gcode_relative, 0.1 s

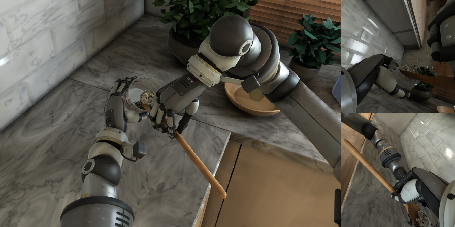R 611 -127 245, 8 5 -100, 54 84 8, 5, tips 14 26 104, 17 44 106, 2 43 105, -12 56 103, -24 62 92. L 726 -215 223, -24 -95 -19, -69 30 -65, 68, tips 13 1 104, 18 -81 105, 3 -80 105, -11 -77 102, -23 -77 91. Camera 478 251 657, 26 -69 -67, -92 -40 5

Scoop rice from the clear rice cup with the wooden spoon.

T1 G91 G1 X-0.8 Y0.5 Z0.1 A0.0 B-0.5 C0.0 S0.0
T2 G91 G1 X0.5 Y0.4 Z-2.1 A1.6 B1.7 C0.1 S53.7
T2 M100 (thumb) 0.0 2.0 0.0
T2 M100 (index) 0.0 -1.0 0.0
